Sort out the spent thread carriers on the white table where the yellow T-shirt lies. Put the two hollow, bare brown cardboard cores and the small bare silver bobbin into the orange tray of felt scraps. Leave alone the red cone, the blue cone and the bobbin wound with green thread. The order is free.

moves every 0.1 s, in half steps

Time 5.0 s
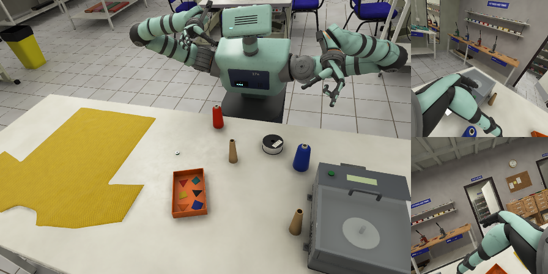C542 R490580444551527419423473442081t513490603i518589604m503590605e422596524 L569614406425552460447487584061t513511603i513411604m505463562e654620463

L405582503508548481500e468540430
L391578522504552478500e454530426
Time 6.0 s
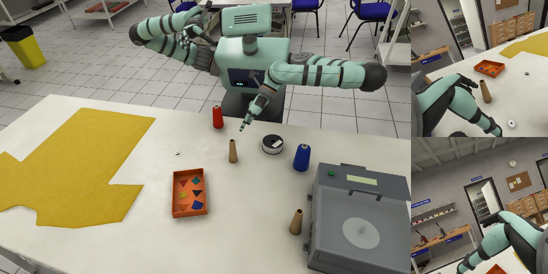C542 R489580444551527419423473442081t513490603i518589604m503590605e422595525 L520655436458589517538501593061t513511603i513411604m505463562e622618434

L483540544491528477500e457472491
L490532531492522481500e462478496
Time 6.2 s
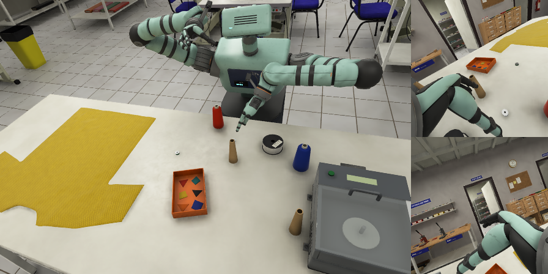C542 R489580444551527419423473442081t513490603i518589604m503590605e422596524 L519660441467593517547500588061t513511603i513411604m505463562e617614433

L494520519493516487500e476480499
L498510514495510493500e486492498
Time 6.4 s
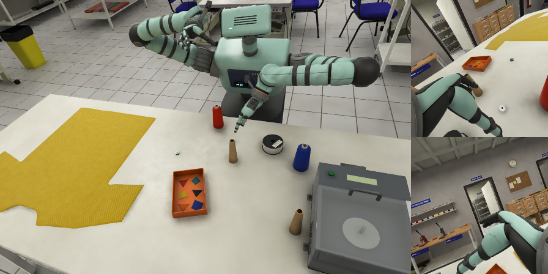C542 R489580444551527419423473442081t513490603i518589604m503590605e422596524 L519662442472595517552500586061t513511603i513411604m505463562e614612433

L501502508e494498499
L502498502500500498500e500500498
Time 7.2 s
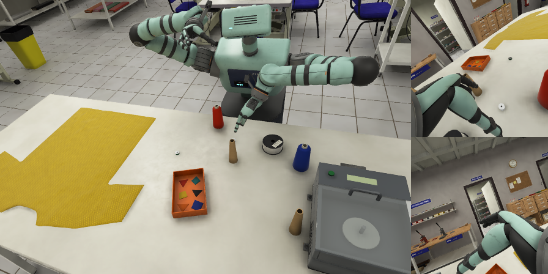C542 R489580444551527419423473442081t513490603i518589604m503590605e422596524 L519662443473595517552500585061t513511603i513411604m505463562e614611433

hold
hold
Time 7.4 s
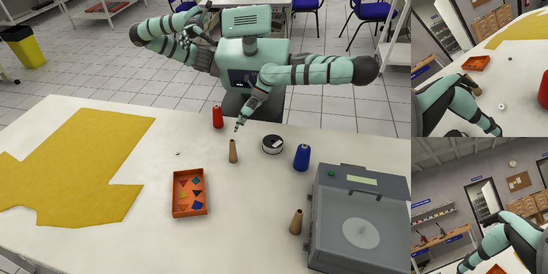C542 R489580444551527419423473442081t513490603i518589604m503590605e422596524 L519662443473595517552500585061t513511603i513411604m505463562e614611433

L498508502t500499500i500501500
L492522501t500494501i500506501
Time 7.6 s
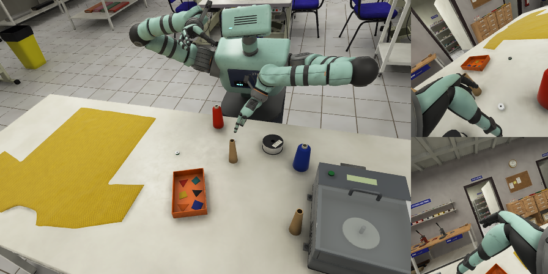C542 R489580444551527419423473442081t513490603i518589604m503590605e422596524 L518663443473595517552500585059t513510603i513412604m505463562e613611433

L488532499t500491499i500511497
L488536499t500488494i500515489
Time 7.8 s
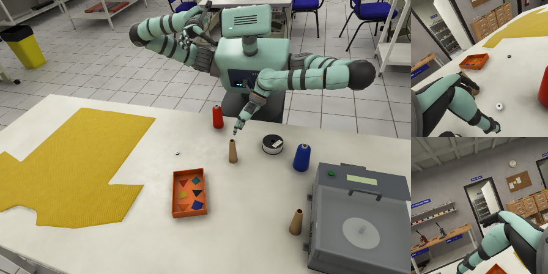C542 R489580444551527419423473442081t513490603i518589604m503590605e422596524 L517668442473595517552500585048t513503604i513421603m505463562e611613431

L488536499t500487488i500513487
L488536501t500489488i500510490
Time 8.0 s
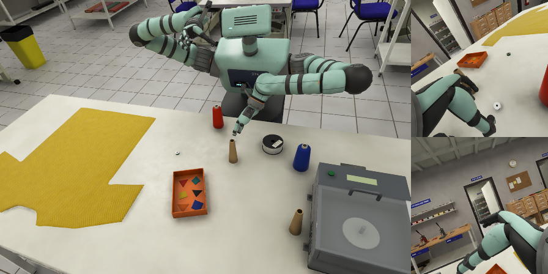C542 R489580444551527419423473442081t513490603i518589604m503590605e422596524 L515672442473595517552500585034t513494596i513431594m505463562e609616430

L488538501t500489492i500509496
L488538501t500490496i500503499
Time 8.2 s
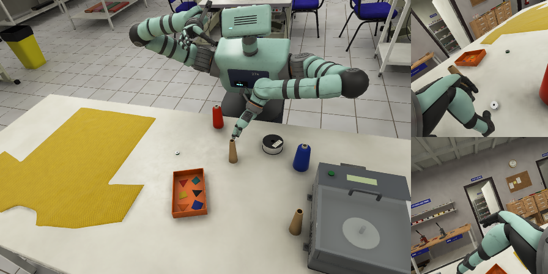C542 R489580444551527419423473442081t513490603i518589604m503590605e422596524 L514677442474595517552500585026t513488591i513436592m505463562e606618428

L488538503t500497499i500504500
L487536505t500497500i500501500
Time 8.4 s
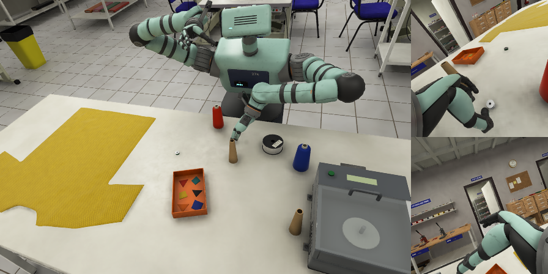C542 R489580444551527419423473442081t513490603i518589604m503590605e422596524 L512681442474595517552500585023t513485591i513437592m505463562e604621427

L491530505t500498499i501505499m500500499
L495522506t500500499i500501500m501500500
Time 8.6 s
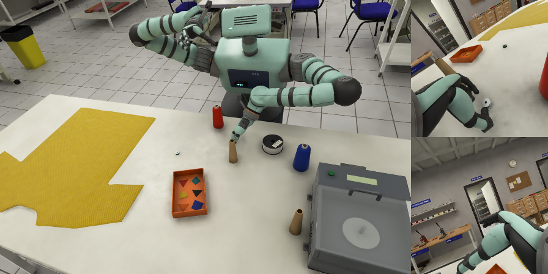C542 R489580444551527419423473442081t513490603i518589604m503590605e422596524 L511685442474595517552500585020t513484590i514439591m505463562e601624426

L495516506t500500499i500503499m501500500
L495512506t501493499i501507498m500500498
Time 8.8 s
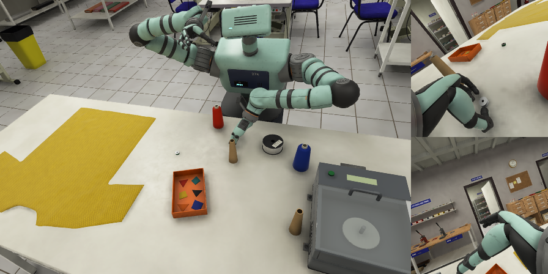C542 R489580444551527419423473442081t513490603i518589604m503590605e422596524 L510687443473595517552500585020t513484590i514440591m506463562e600625425

L498510504t500500501i500501500m499500500
L500510504t500500501i499497501
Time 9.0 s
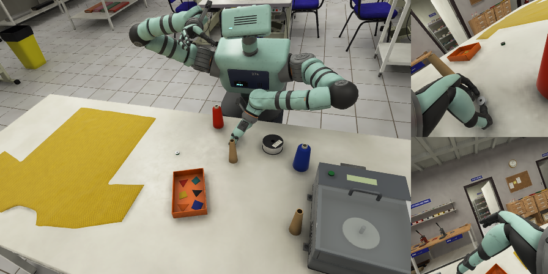C542 R489580444551527419423473442081t513490603i518589604m503590605e422596524 L510688443473595516552500585016t513481590i514442590m505463561e599626425

L500506504
hold
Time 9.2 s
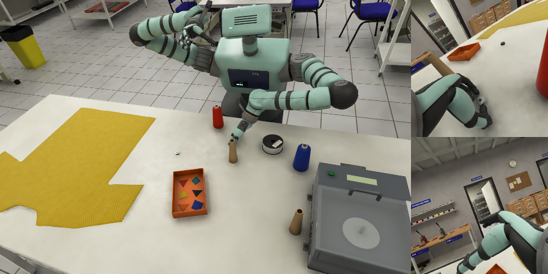C542 R489580444551527419423473442081t513490603i518589604m503590605e422596524 L510688443473595517552500585016t513480589i514440591m505463562e599626425

Lt501503501i500497501
Lt501504502
Lt501501501i500501501
L500502502t501498501i500504501
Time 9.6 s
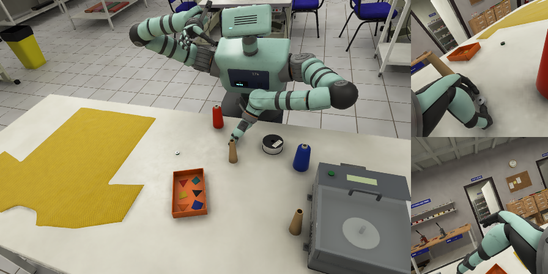C542 R489580444551527419423473442081t513490603i518589604m503590605e422596524 L510688443473595517552500585017t514481589i514440591m505463562e599627425

L500500502t501497501
Li500504501
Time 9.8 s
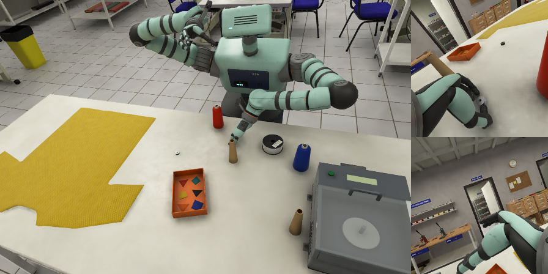C542 R489580444551527419423473442081t513490603i518589604m503590605e422596524 L510688443473595517552500585014t514480590i514443591m505463562e599626425

Lt500496501i500504501
Li500504501
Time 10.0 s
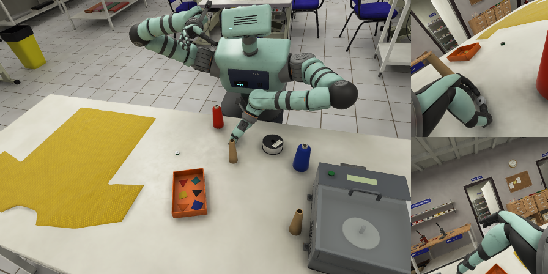C542 R489580444551527419423473442081t513490603i518589604m503590605e422596524 L510688443473595517552500585012t514479590i514445591m505463562e599626425

Lt500497500i500505500
Lt500497500i501505500
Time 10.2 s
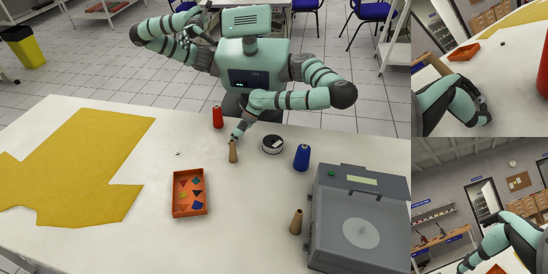C542 R489580444551527419423473442081t513490603i518589604m503590605e422596524 L510688443473595516552500585009t515477590i515447592m505464562e599626425

Lt500497500i501505500
Lt500499500i500501500
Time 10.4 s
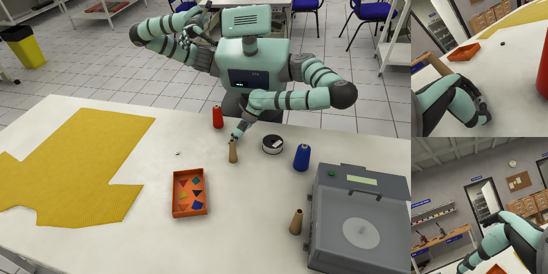C542 R489580444551527419423473442081t513490603i518589604m503590605e422596524 L510688443473595517552500585007t515476590i515449592m505464562e599626425

Li500501499
Lt500497499i500503498m500500498
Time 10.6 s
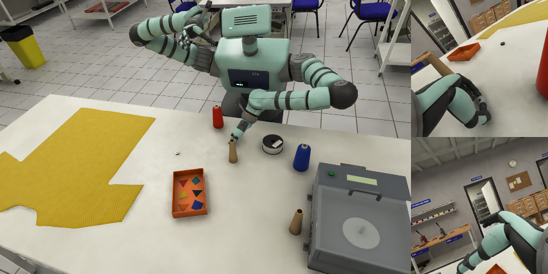C542 R489580444551527419423473442081t513490603i518589604m503590605e422596524 L510688443473595516552500585007t515476590i515449591m505464562e599626425

Lt500495498i501505497m500500497
Li501505498
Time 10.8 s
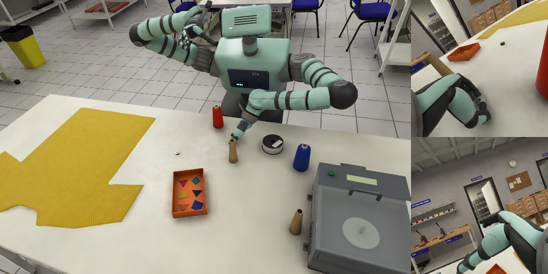C542 R489580444551527419423473442081t513490603i518589604m503590605e422596524 L510688443473595517552500585006t515475590i515449591m505463560e599627425

Lt500495499i501506498m500500497
L502498502
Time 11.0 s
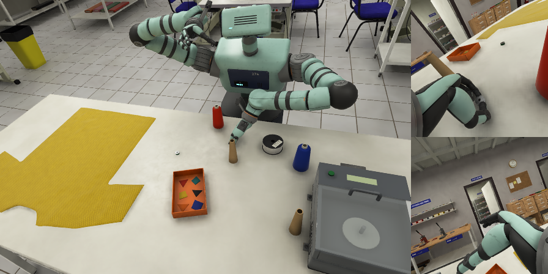C542 R489580444551527419423473442081t513490603i518589604m503590605e422596524 L510688443473595516552500585006t515475590i515449591m505463559e599627425

L502488502m501500497
L500472500500498502500t500495498
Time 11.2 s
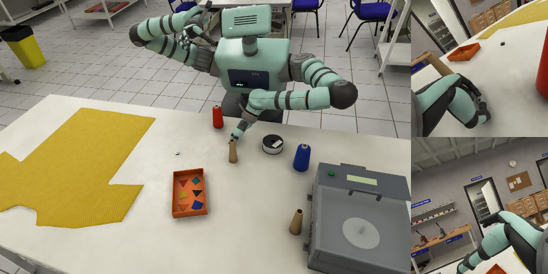C542 R489580444551527419423473442081t513490603i518589604m503590605e422596524 L510687443473595517552500585006t515475590i515450592m505463557e599626425

L489450493t500497499i500504498m500500497
L474436485500496500500t500499499i500503499
